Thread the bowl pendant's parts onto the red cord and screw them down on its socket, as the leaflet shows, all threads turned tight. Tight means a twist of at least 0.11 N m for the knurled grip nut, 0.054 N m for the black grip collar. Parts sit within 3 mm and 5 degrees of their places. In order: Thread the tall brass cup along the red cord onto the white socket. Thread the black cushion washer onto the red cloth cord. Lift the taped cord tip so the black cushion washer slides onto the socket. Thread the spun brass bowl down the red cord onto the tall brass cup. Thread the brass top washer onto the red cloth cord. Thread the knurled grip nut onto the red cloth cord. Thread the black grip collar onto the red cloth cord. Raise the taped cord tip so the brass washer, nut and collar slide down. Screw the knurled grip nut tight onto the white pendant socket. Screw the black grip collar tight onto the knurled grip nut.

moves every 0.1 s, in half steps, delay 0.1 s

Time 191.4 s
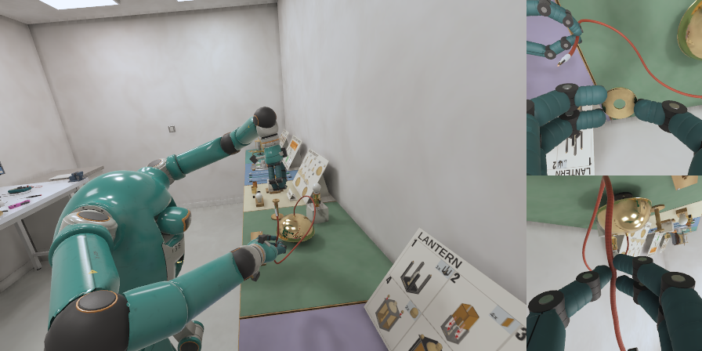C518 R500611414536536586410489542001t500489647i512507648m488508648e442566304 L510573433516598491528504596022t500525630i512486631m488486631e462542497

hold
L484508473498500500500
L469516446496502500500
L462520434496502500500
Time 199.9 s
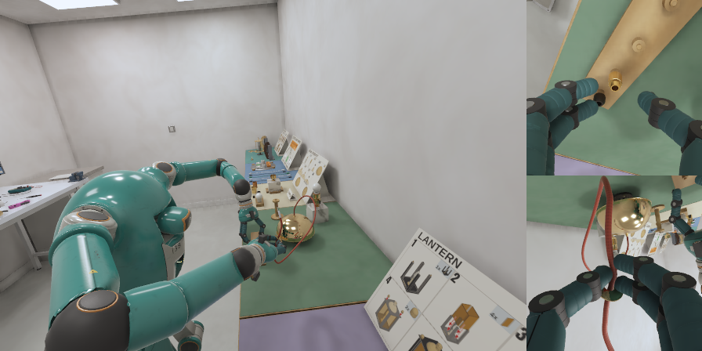C518 R500611415536536586410489542001t500490647i512508648m488507647e442566304 L477644470514597478584500555034t500529646i512478647m488478647e435580549

Li500501500m500501500
Lt500493499i500503499m500502499
Lt500493499i500502499m500502499
Rt500510496 L502508498t500500501i500499500m500499500e504498498
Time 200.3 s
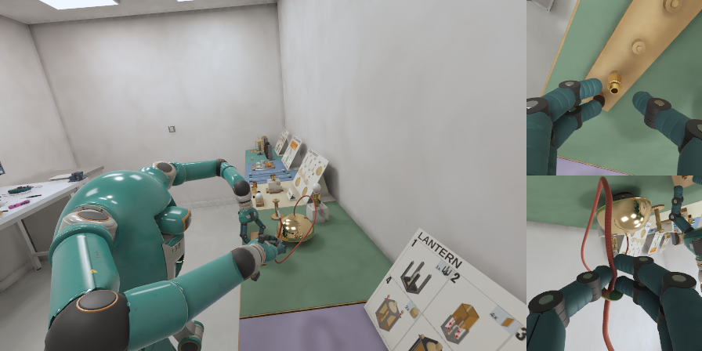C518 R500611415536536586410489542001t500490647i512508648m488507647e442566304 L477644470514597478583500555027t500525645i512481646m488481646e435581549

L504526492t500500501i500497501m500497501
L505534490i500497501m500497501
L504532492t500499500
L504526494
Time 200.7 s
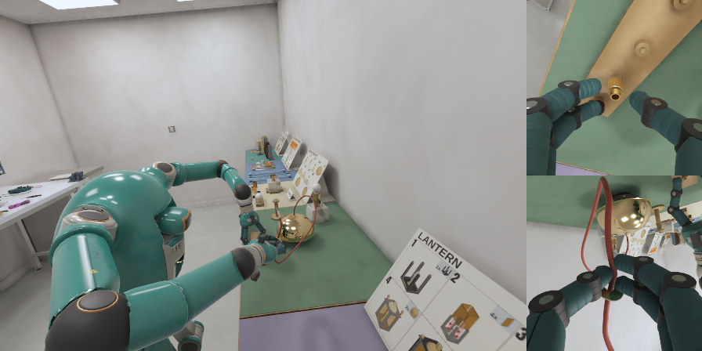C518 R500611415536536586410489542001t500490647i512508648m488507647e442566304 L478649468514597478583500555026t500523646i512480647m488480646e436583547

L504522494
L502516498
L500508500
hold
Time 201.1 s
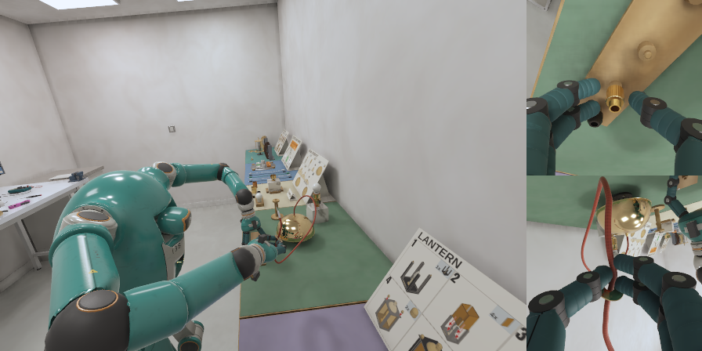C518 R500611414536536586410489542001t500490647i512508648m488507647e442566304 L479654467514597478583500555026t500522646i512479647m488479646e437586546

hold
Lt500495500i500505500m500505500
hold
Lt500495500i500505500m500505500
Lt500495500i500505500m500505500
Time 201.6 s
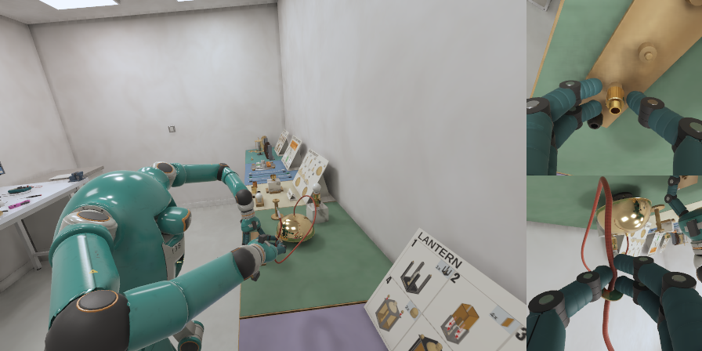C518 R500611415536536586410489542001t500490647i512508648m488507647e442566304 L478654467514597478583500555020t500519646i512482647m488482647e437586546

Lt500495500i500505500m500505500
Lt500495500i500505500m500505500
Lt500499500i500505500m500505500
Li500506500m500501500
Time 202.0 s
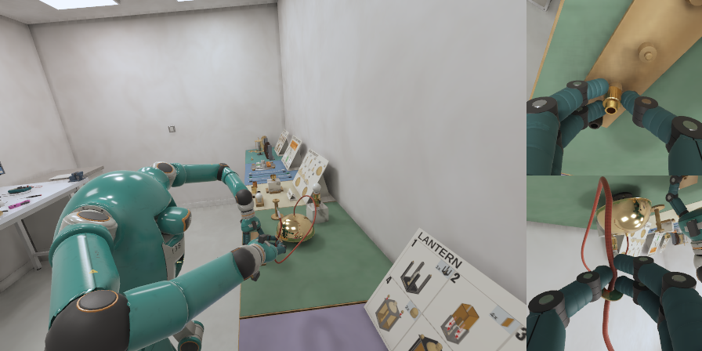C518 R500611415536536586410489542001t500490647i512508648m488507647e442566304 L478654467514597478583500555010t500514646i512487647m488487647e437586546

Lt500496499i500502499m500502499
Lt500492497i500503498m500503498
Lt500490496i500503498m500505498
Lt500493497m500504498
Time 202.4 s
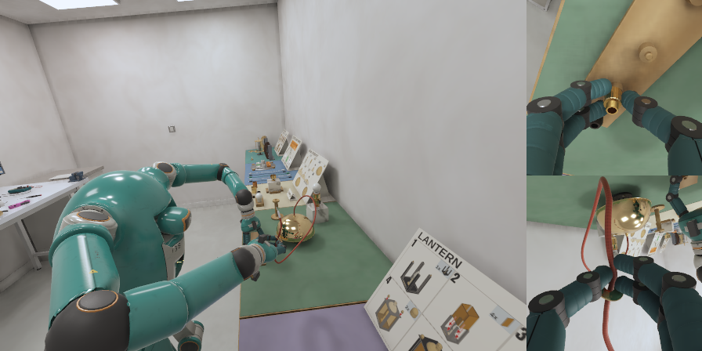C518 R500611415536536586410489542001t500490647i512508648m488507647e442566304 L478654467514597478583500555009t500514646i512489647m488488647e437586546

hold
hold
L500484500
L500468500
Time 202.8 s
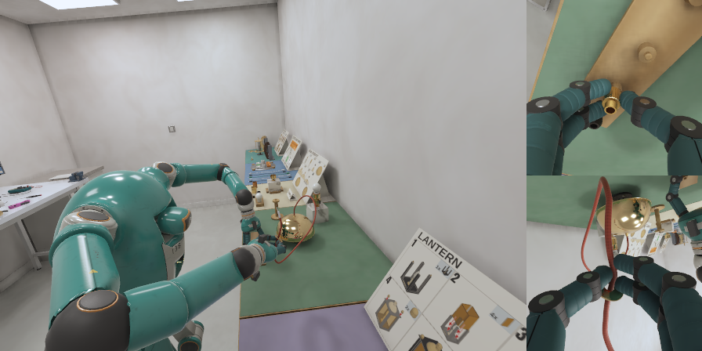C518 R500611415536536586410489542001t500490647i512508648m488507647e442566304 L478654467514597478583500555008t500513645i512489647m488488646e437586546

L500460500
L502458498
L507442490
L511424481498498500500
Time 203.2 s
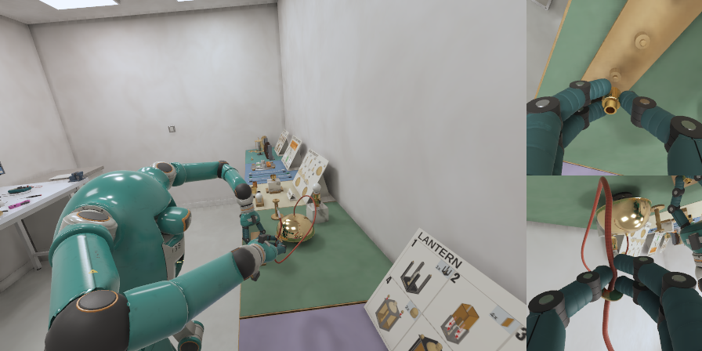C518 R500611415536536586410489542001t500490647i512508648m488507647e442566304 L479646467514597478583500555008t500513645i512489647m488488646e437582547

L521410477494488498500e519456491
L529408480490480497500
L537408482486476497500
L541410480486474497500
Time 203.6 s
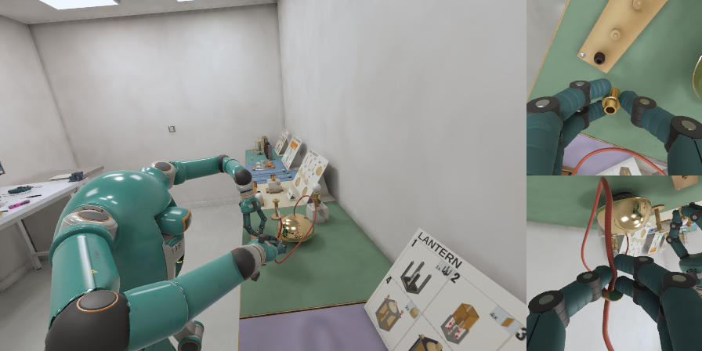C518 R500611414536536586410489542001t500490647i512508648m488507647e442566304 L483628463517595476579501562008t500513645i512489647m488488646e441574545

L541408480486474497500
L543408481486474497500
L543408481488474495500
L541408480488474495500
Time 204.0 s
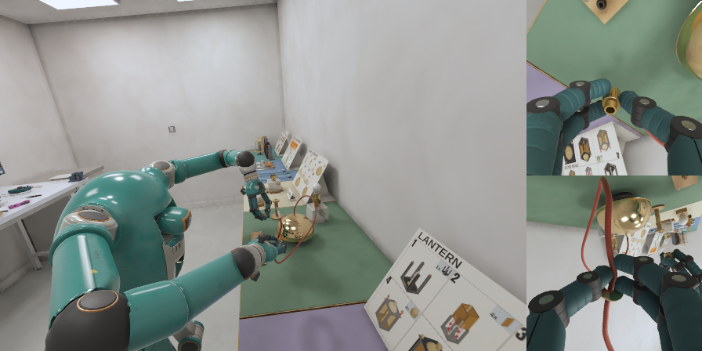C518 R500611415536536586410489542001t500490647i512508648m488507647e442566304 L492608459525592470565507575008t500513645i512489647m488488646e444567542

L539410478486474495500
L538418474486474497500e518462473
L536426470486474497500
L534436464488476495500
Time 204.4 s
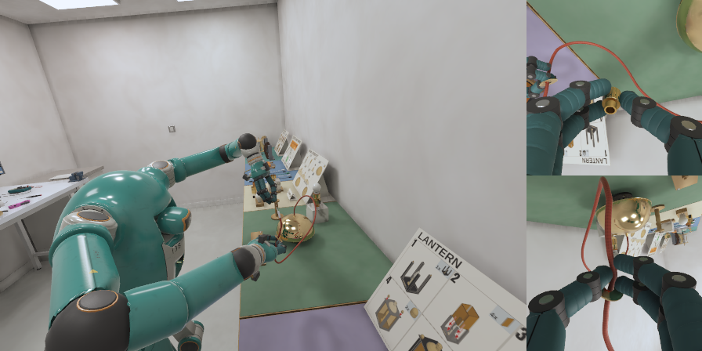C518 R500611415536536586410489542001t500490647i512508648m488507647e442566304 L501588454533588467549513586008t500513645i512489647m488488646e449559536

L531450458490480495500
L527456452492484496500
L521464445492486498500
L517476445492488498500
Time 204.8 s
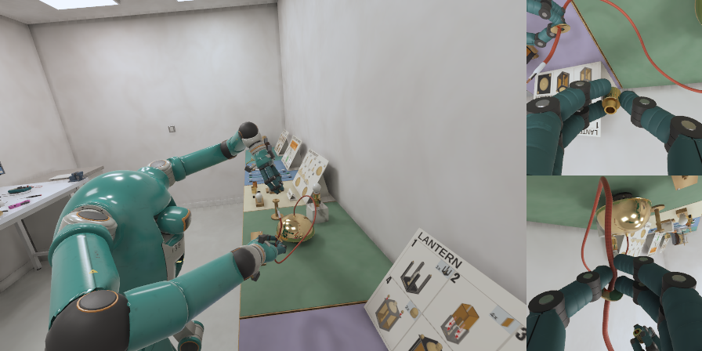C518 R500611415536536586410489542001t500490647i512508648m488507647e442566304 L508576444541585467536519591008t500513645i512489647m488488646e454553527

L510488465
hold
hold
hold
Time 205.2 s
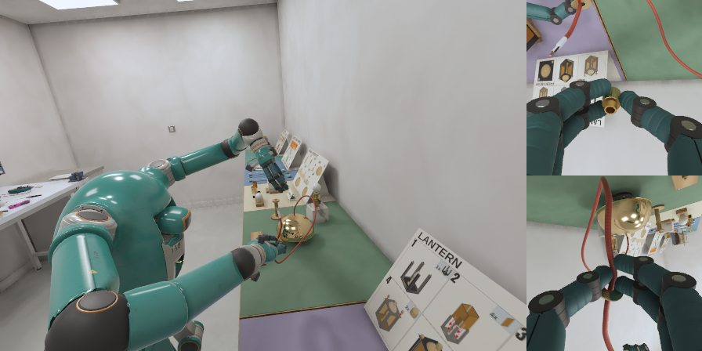C518 R500611414536536586410489542000t500490647i512508648m488507647e442566304 L510573437543584466531522593008t500513645i512489647m488488646e457551521

L500500500500498500500
hold
L495500490502500500500
L484500471504502502500
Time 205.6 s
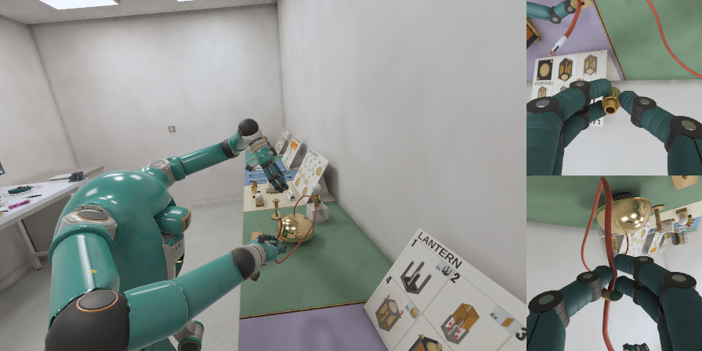C518 R500611415536536586410489542000t500490647i512508648m488507647e442566304 L510573437544583466530522593008t500513645i512489647m488488646e457551521

L477498455508500504500
L475498448510500505500
L475500446508500504500
L475500448508500506500
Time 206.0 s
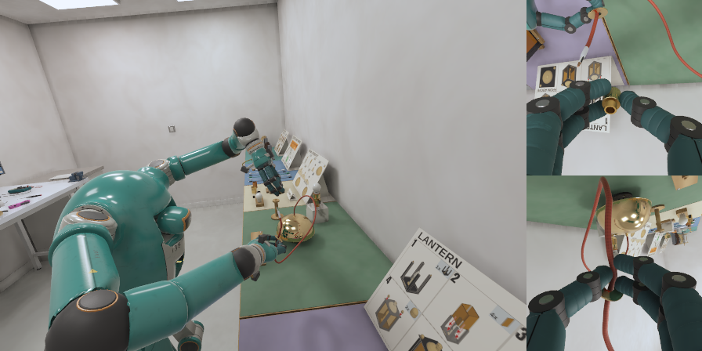C518 R500611414536536586410489542000t500490647i512508648m488507647e442566304 L506572428541586471530517594008t500513645i512489647m488488646e460548513

L478498461508500504500t500495498i500505498
L489498479
hold
L500500500
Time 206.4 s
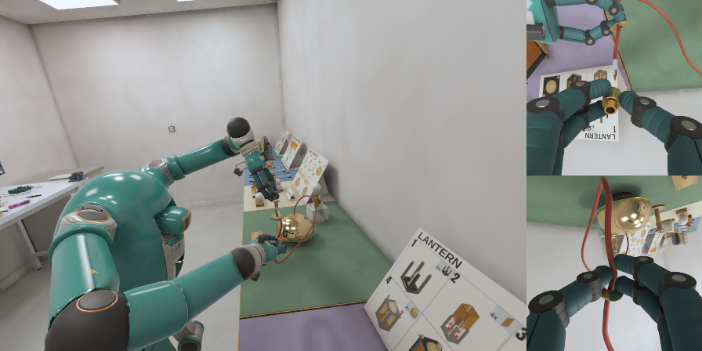C518 R500611414536536586410489542000t500490647i512508648m488507647e442566304 L502573420539589475530514595008t500513645i512489647m488488646e462545504

hold
hold
hold
L502512502496502506500
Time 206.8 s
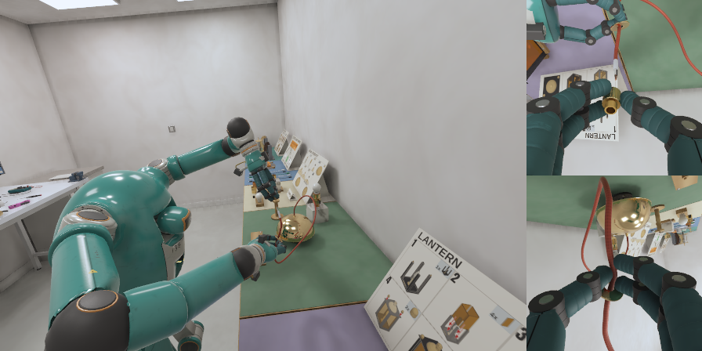C518 R500611415536536586410489542000t500490647i512508648m488507647e442566304 L502573420539589475530514594008t500513645i512489647m488488646e462545504

L502526502493502512500
L504530502495502510500
L504528496
L504528494
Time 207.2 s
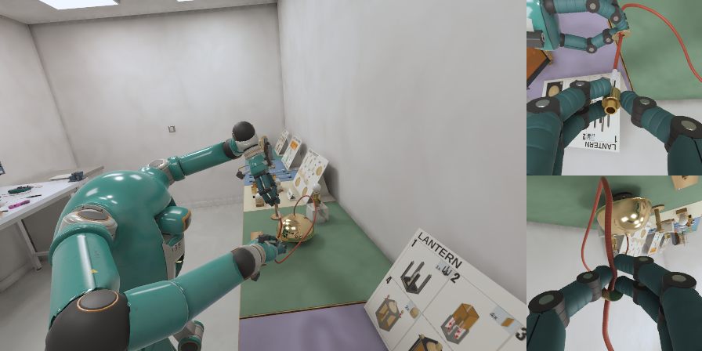C518 R500611415535536586410489542000t500490647i512508648m488507647e442566304 L502577420533590471530519594008t500513645i512489647m488488646e462549505

L504528494
L504526496
L504526496
L502522496
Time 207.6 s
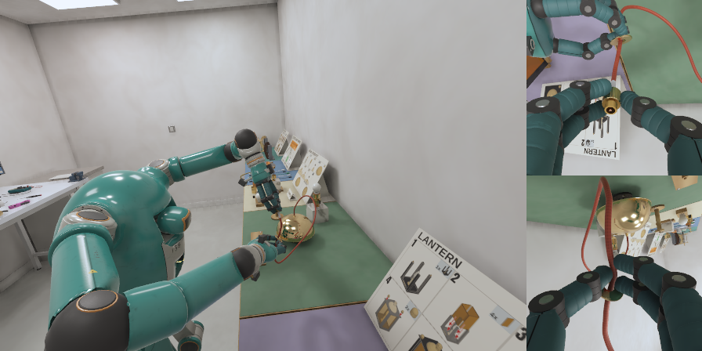C518 R500611415536536586410489542000t500490647i512508647m488507647e442566304 L503584419533590471530519593008t500513645i512489647m488488646e463552505

L502518496
L502514496
L502514498
L502514498
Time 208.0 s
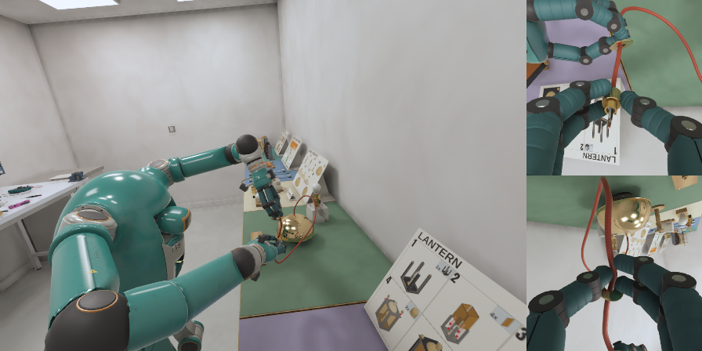C518 R500611415536536586410489542000t500490647i512508647m488507647e442566304 L504587418533590471530519593008t500513645i512489647m488488646e463555504

L502514498
L502508498
hold
L500500500
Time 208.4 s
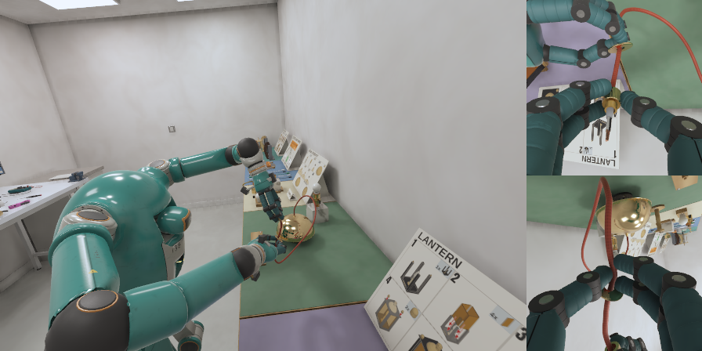C518 R500611415536536586410489542001t500490647i512508647m488507647e442566304 L504590418533590471530519593008t500513645i512489647m488488646e464556504

hold
L500502500
L500508498505500510500
L502518496511502521500
L502522494513502525500
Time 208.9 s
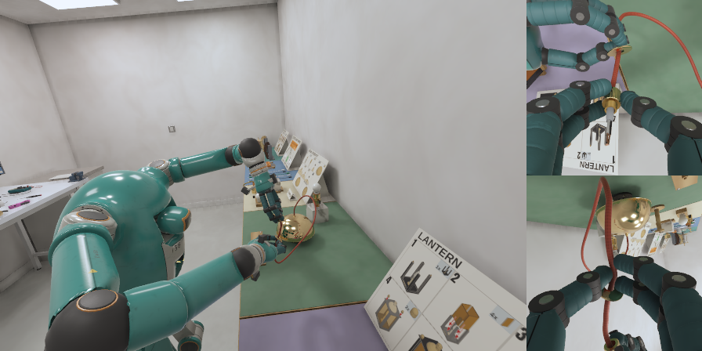C518 R500611415536536586410489542001t500490647i512508647m488507647e442566304 L504591418529592474530518594008t500513645i512489646m488488646e464556503

L502524494514502527500
L500530496514502527500
L498536496515502525500t500496499i500503498m500503499
L498526498511502515500t500499500i500501500m500501500
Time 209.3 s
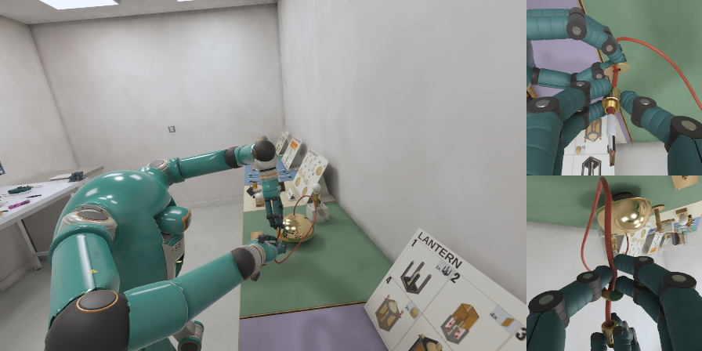C518 R500611415536536586410489542001t500490647i512507647m488507647e442566304 L504597417509598484528513595008t500513645i512489646m488488646e465556493

Lt500501500i500499500m500499500
Lt500502499i500498500m500498500
Lt500503500i500496500m500496500
Lt500504500i500495500m500495500
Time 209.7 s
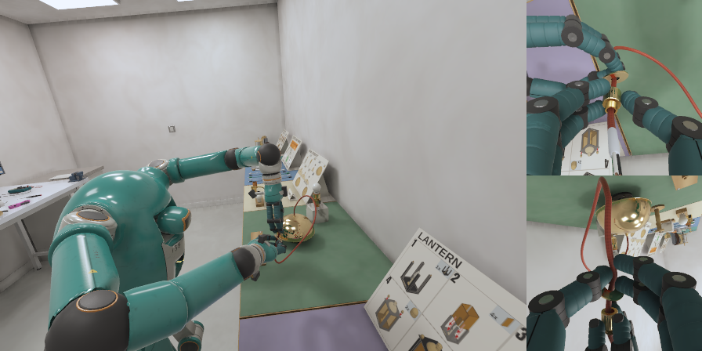C518 R500611415536536586410489542001t500490647i512507647m488507647e442566304 L503599417505599487528511595011t500515645i512488646m488486647e466557489

Lt500507500i500492500m500493500
Rt500509497m500494498 Lm500495500
Rt500507497i500494498m500495498 Li500495500
Lt500501500
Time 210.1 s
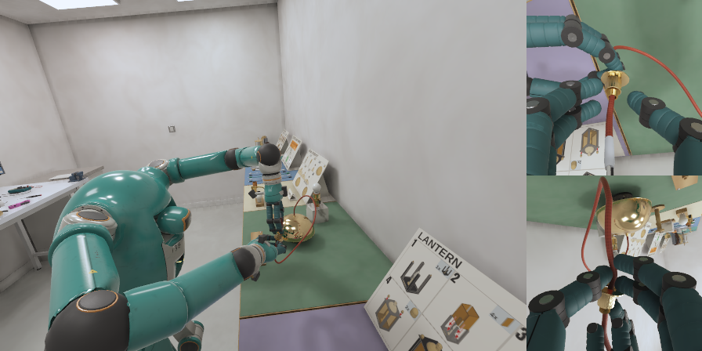C518 R500611414536536586410489542001t500490647i512508648m488507647e442566304 L504599417505599487528511595024t500522646i512481646m488480647e466557489

hold
hold
hold
L498470504
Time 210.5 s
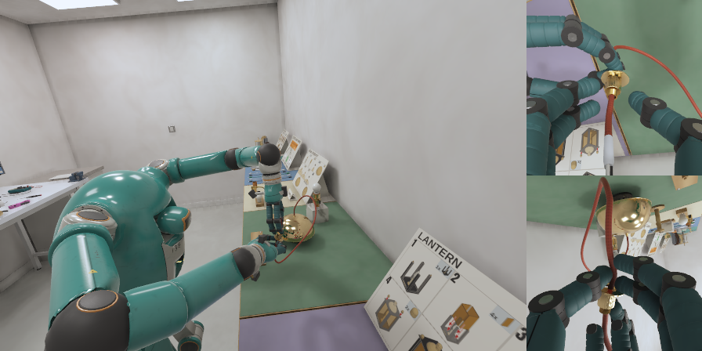C518 R500611415536536586410489542001t500490647i512508648m488507647e442566304 L504599417505599487528511595026t500522645i512479647m488479647e466557489

L498438508
L497422510
L495426512
L493436518
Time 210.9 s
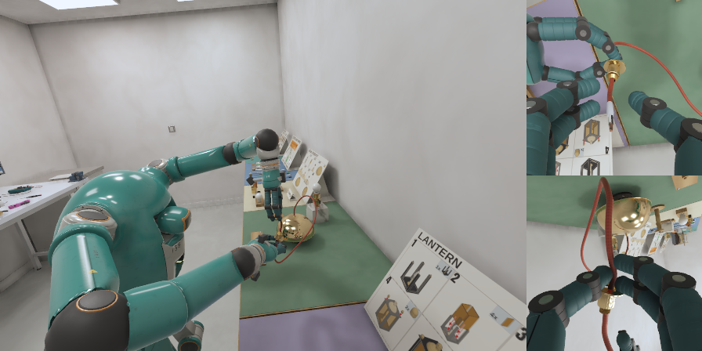C518 R500611415536536586410489542001t500490647i512508648m488507647e442566304 L503587419505599487528511595026t500522645i512479647m488479647e465551489

L494446528
L491462548
L486480563e490484564
L482504573e485488579
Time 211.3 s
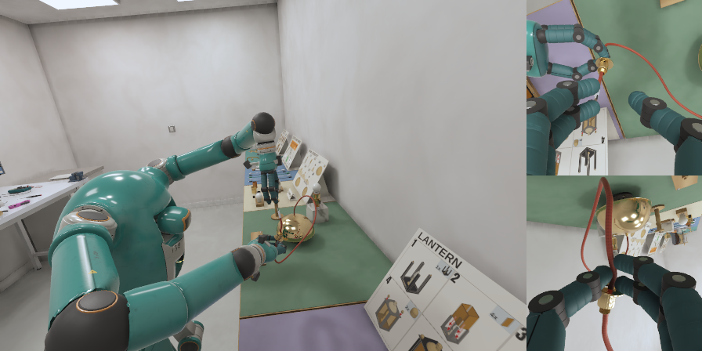C518 R500611414535536586410489542001t500490647i512508648m488507647e442566304 L501576427505599487528511595026t500522645i512479647m488479647e463545494

L480522573500502500500e483504581
L476540561500512498500
L473562548500524496500
L470576536500530494500
